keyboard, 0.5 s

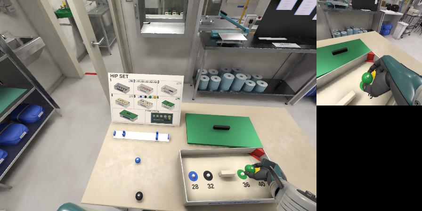R 367 564 167, -24 90 37, 85 1 53, 18, tips 15 24 124, 15 69 125, 7 45 63, -10 42 56, -22 42 51. Base. Camera 692, 0 74 67, 100 0 0

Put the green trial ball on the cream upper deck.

> f6 x15
